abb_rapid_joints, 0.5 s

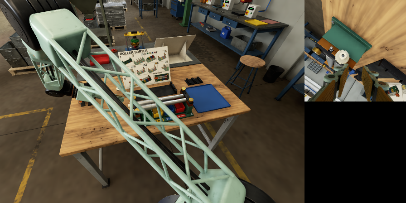R joints -38 57 88 -45 86 124, 723 236 136, 0 -89 -46, 87 23 -43, 36. Torso joints 166. Base. Head -15 45. Camera 59 189 738, 68 -18 -71, -26 -97 0
MoveAbsJ [-37.7,56.8,88.2,-44.7,86.0,123.7], vmax, fine, tool0;
g_MoveTo 36.5;
Set_torso [166.3];
Set_base [0.0,0.0,0.0];
Set_head [-14.9,45.0];

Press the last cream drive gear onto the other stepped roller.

MoveAbsJ [-34.1,54.5,84.3,-43.2,80.1,84.2], vmax, fine, tool0;
Set_base [0.0,0.1,0.0];
Set_head [-15.0,45.0];
